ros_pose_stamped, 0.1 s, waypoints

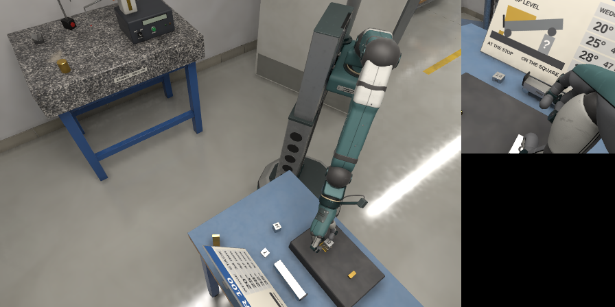R 155 -682 106, 39 -19 -90, -41 -91 1, 24, tips 16 20 107, 17 74 108, 6 43 74. Base. Camera 34 -1134 1047, -27 55 -79, 90 45 0
pose: {position: {x: 0.1545, y: -0.6820, z: 0.1058}, orientation: {x: 0.953, y: -0.206, z: 0.216, w: 0.051}}
gripper: {position: 0.0237}
thumb: {thumb_x: 0.0161, thumb_y: 0.0198, thumb_z: 0.1066}
index: {index_x: 0.0169, index_y: 0.0736, index_z: 0.1079}
middle: {middle_x: 0.0064, middle_y: 0.0433, middle_z: 0.0739}
base: {forward: 0.0000, left: 0.0000, turn_left: 0.000}

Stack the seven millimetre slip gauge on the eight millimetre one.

pose: {position: {x: 0.1401, y: -0.7008, z: 0.1016}, orientation: {x: 0.955, y: -0.197, z: 0.218, w: 0.050}}
gripper: {position: 0.0240}
thumb: {thumb_x: 0.0161, thumb_y: 0.0199, thumb_z: 0.1067}
index: {index_x: 0.0169, index_y: 0.0735, index_z: 0.1080}
middle: {middle_x: 0.0064, middle_y: 0.0433, middle_z: 0.0740}
base: {forward: 0.0007, left: 0.0000, turn_left: 0.001}
